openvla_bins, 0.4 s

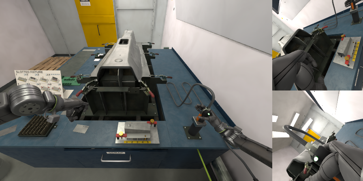R 366 121 597, -95 -29 7, 27 -71 65, 68, tips 13 -1 105, 17 80 106, 3 80 105, -10 82 102, -24 84 88. L -251 113 467, 0 77 64, -50 55 -67, 18, tips 14 -18 91, 14 -61 91, 5 -36 62, -8 -34 55, -18 -33 50. Base. Head 0 40. Camera 1475, 0 -76 -65

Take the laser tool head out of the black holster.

128 128 128 128 128 128 178 128 132 128 128 124 128 128 123 128 128 124 128 128 128 128 128 128 128 128 128 128 58 128 128 128 128 128 128 128 128 128 128 128 128 128 128 128 128 128 128 128 128
